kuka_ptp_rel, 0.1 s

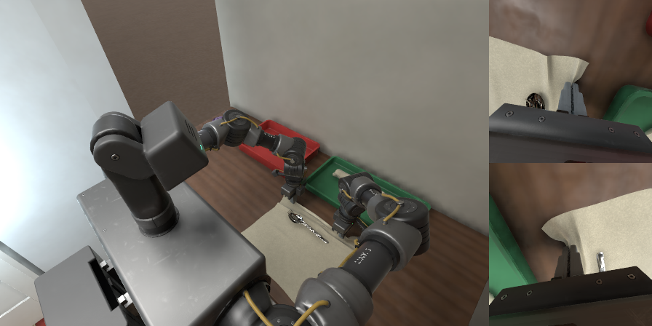R joints 81 7 -116 65 -61 1 60, 586 -118 846, 3 0 -100, -100 -1 -3, 2. L joints 80 8 -112 66 -63 -1 60, 585 122 848, 4 0 -100, 100 1 4, 2. Torso joints 823. Base. Camera 10 -310 1755, 44 58 -68, 73 -67 -9

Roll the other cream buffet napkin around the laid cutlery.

R: PTP_REL {A1 0.42, A2 0.95, A3 0.40, A4 3.16, A5 -0.11, A6 -2.26, A7 1.77}
R: GRIP(5.3)
L: PTP_REL {A1 0.33, A2 0.96, A3 0.43, A4 3.06, A5 -0.17, A6 -2.10, A7 1.95}
L: GRIP(0.0)
